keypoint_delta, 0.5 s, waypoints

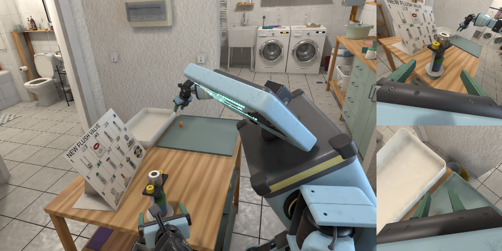R -97 653 1475, -34 84 41, 79 2 62, 43. L -109 568 534, -24 30 92, 97 -2 25, 110. Base. Camera 1553, -3 47 88, 100 6 0

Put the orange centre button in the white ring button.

R490478455530522480539522466 L500500500 B500500500
